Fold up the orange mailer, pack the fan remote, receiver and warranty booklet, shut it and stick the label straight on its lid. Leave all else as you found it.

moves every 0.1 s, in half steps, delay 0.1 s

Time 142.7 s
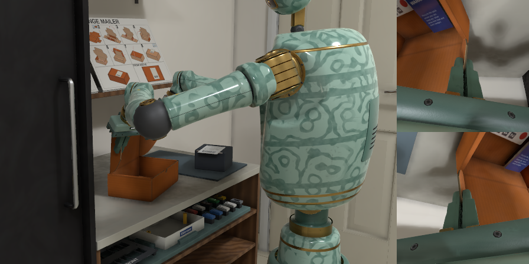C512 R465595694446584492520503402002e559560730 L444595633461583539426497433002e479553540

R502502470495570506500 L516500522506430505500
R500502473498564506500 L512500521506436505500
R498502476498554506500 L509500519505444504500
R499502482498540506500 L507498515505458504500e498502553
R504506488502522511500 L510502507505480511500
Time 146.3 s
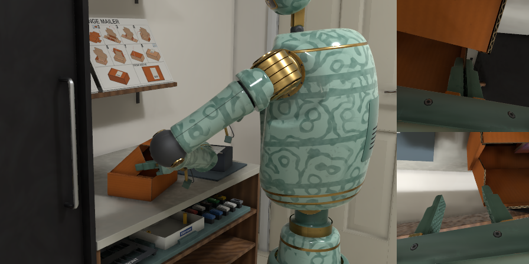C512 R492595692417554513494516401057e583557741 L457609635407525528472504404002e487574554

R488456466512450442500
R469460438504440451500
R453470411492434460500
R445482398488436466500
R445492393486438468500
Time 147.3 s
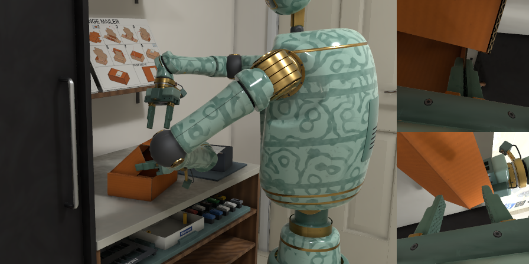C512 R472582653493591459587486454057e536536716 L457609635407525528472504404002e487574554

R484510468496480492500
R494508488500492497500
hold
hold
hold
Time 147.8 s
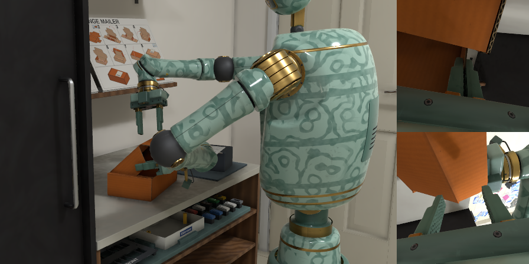C512 R468584645508589455593477470057e528537703 L457609635407524528472504404002e487574554

R499518502
R500534503500498500500 L500498500502500501518
R500536503
R499528502 L506498499
R502518501502500501500 L523494492
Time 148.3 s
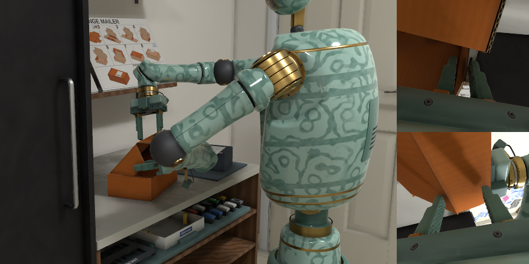C512 R468589646508589455593477471057e528540702 L457609635407524528472504404020e487574554

L542488486
L552486483
L549486484e515518489
L532488476
R500500500 L514490463499500502540
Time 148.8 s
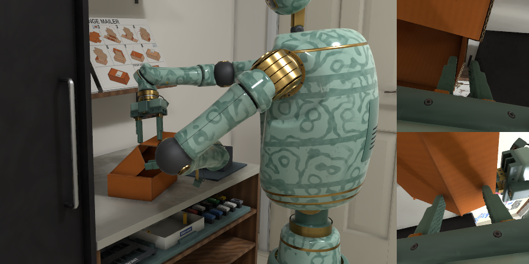C512 R468591646507589456593478471057e529542702 L467606632407524528472504404020e491578552

L493492448497502500540
L479492440492506497540e480454436
L473494453476524485535e458412435
L470496473458540477500e449376438
L470496483448550472500e455358443
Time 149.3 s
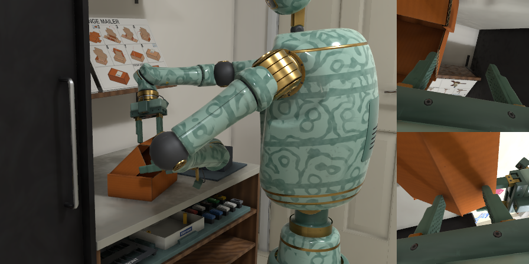C512 R468591646507589456593478471057e529542702 L464604620413533536461495408088e484561535

L469496488445552470500
L471498489446552468500
L474500491446552468500
L478504496451556469500
L481506506457556471500e487412528
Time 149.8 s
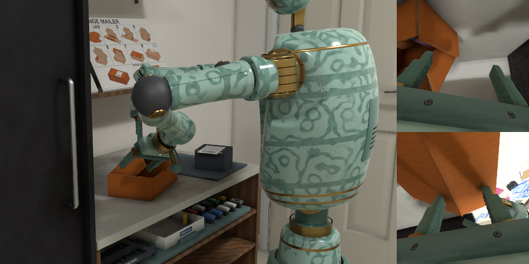C512 R468591646507589456593478471057e529542702 L458604617443569545424475440088e479535528

L485508517472556474500e488438536
L490510525482554477500e488454543
L492512529490552480500e488480543
L494516535493552480500e487520538
L498522540493554480500e486558539
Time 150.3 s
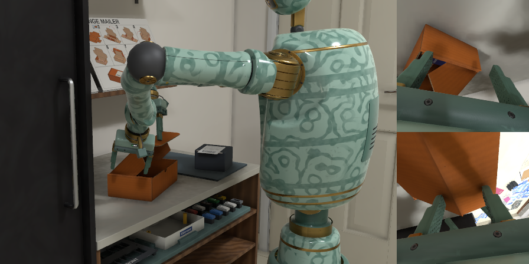C512 R468591646507589456593478471057e529542702 L453606622482587545402485490088e476520537

L500520537494550481500e488560543
L502516531496542482500
L503508520498528489500
hold
hold
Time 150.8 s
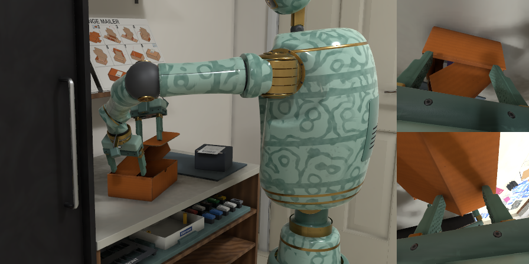C512 R468591646507589456593478471057e529541702 L452610630512590542404500529088e474532548

hold
L502512507
L505524514
L508526513
R503500500500500503500 L506522509
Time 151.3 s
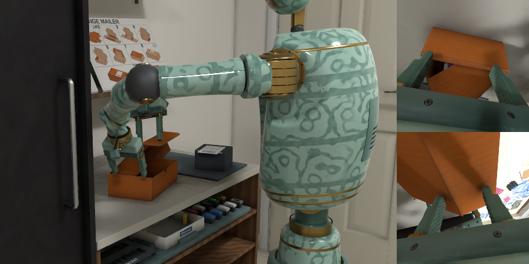C512 R468591646507589456593478471057e529542702 L453614632513590542404500529088e473535550

R502504501504500515500 L502520504
R503508502508500530496 L502518501
R500510503512500538500 L501518498
R498512503514500542496
R496514502516500546500
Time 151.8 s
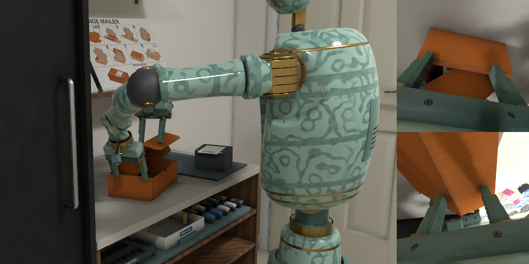C512 R468593646487592462595501470050e534544711 L453616633513589543404499529087e474536550

R498518503517498552496
R498520503519498556500
R498520503519500559496
R496516502515500551500
R496514502512500541500
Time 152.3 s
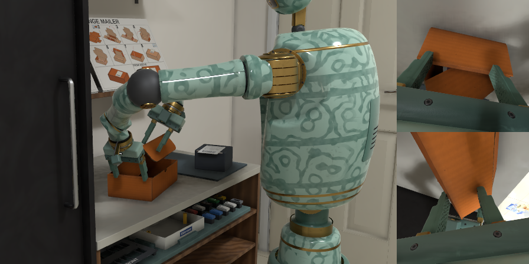C512 R468597646445580475583549474042e542553718 L453616633513589543404499529087e474536550

R495514504511500535500
R495516504513500537497
R495518504515500543500
R495522504517500552500
R496524505515502551497
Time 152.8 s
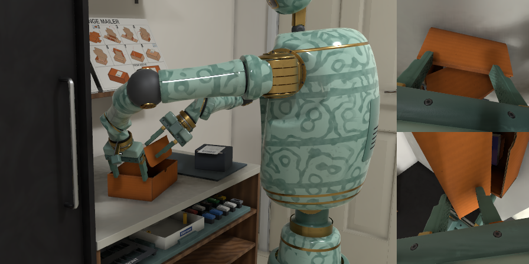C512 R468599646423560481563575481040e548563718 L453616633513589543404499529087e474536550

R499524504514502545500e535556486
R500526503514502535500
R503530502511502525500
R502528501505500516500
R500522503504500505500
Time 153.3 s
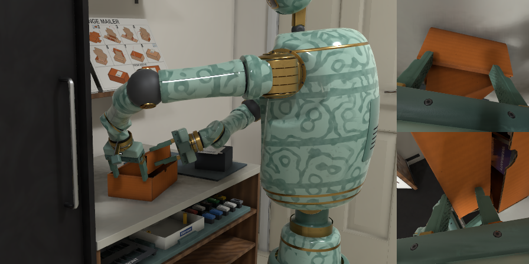C512 R470604645406531486532594490038e557576715 L453616633513589543404499529087e474536550

R498512503497502480500
R499508504487504456500
R500502503484502444500e462448515
R502500501484500441500
R502502501483500438500
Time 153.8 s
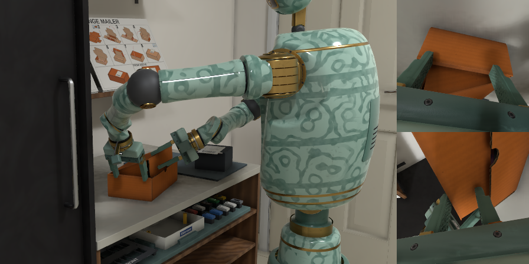C512 R472607645414549484551584484037e554572716 L453616633513589543404499529087e474536550

R506508499483502435500 L502518497
R508512499481502434500
R508514499482500437500
R508518499483500445500
R507522498486500455500
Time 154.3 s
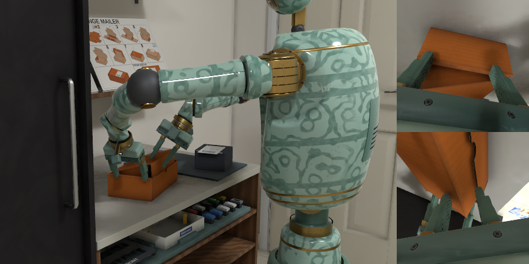C512 R474608644451583473587542473037e544557717 L453616633513589544404499529087e474536550

R504526498489500465500
R500524500493500475500
R500524500497500488500
R500522500
R500520500
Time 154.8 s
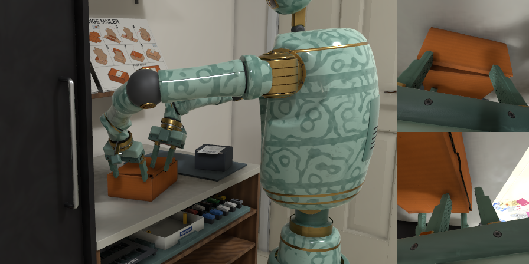C512 R475614644476591465595514471037e540556713 L453616633513589544404499529087e474536550

R499516502
hold
hold
R499480502500502500487 L501496496
R500458503502502501500 L499470492
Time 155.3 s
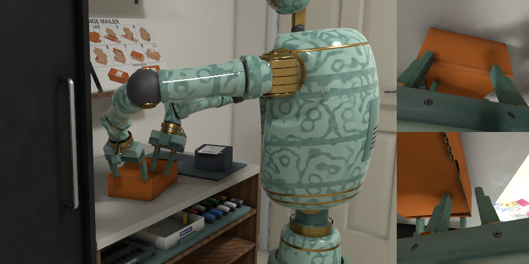C512 R475617644475590465595515471037e540558713 L453616633513589544404499529087e474536550

R505448514511502513500 L495432489e499452484
R517454527522504524500 L494412488497496500460e501440481
R526474546536506539500 L486424499494474498460e501442496
R529490558545508550500 L476448512491450496460e500446517
R533496564549510555500 L469466519489434495485e500450530
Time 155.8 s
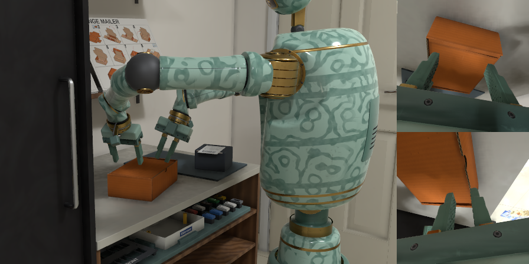C512 R478607650460589480590534472024e542551719 L451601631510590542402500522055e474525547

R536490563549510558500 L466474522489426495500e501448546
R538490563552510558500 L466482522489424495500e502454558
R538490563552512558500 L465482524489424495500e502472558
R541488562553514556500 L464482526488422493500e503488557
R544486559554514554500 L467484525488420493500e506488566
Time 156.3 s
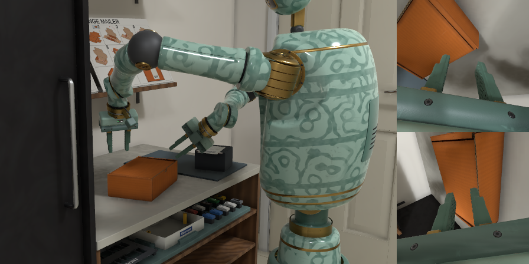C512 R487605666421558519557581491024e551560724 L443594637492594533409506459040e474514559

R543486553549512551500 L468484524489422495500e507494569
R541488549546512546500 L468480524489424495500e509502569
R535490540539510538500 L472482522489428495500e512510568
R529492528530508530500 L476484520491434496500e512516568
R518496516517506517500 L481490516492444497500e512522555
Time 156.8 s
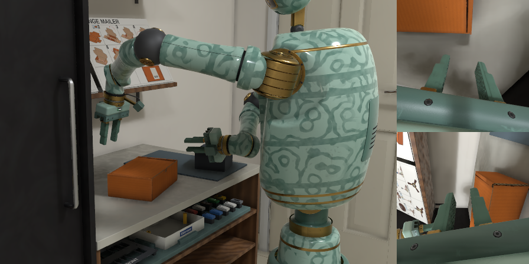C512 R497601680410507542519595525024e561571723 L434590643483598513456504410040e476513576

L486492512494458498500
L492494507496476499500
hold
L500500500500498500500
L500500497
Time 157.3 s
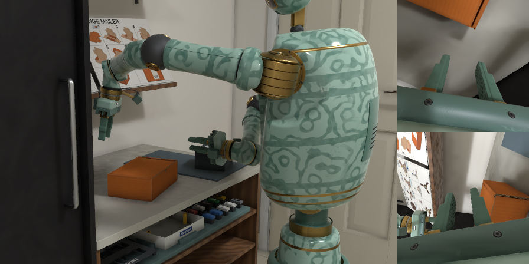C512 R499601682411497545512594531024e563574722 L431588646483599502487500401040e479517586

hold
B499500499
B492497489
B481492472
B470488455
